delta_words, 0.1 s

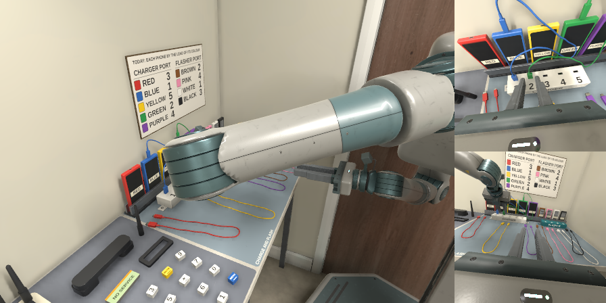R 238 456 735, -86 10 50, 50 -1 87, 26. L -169 495 746, -65 69 32, 44 0 90, 27. Base. Camera 569, -1 46 89, 100 1 0

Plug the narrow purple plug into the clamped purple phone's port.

R right 0 L right 19 up 34 near 8 tipnear 1 cw 2 tipright 1 B500500500
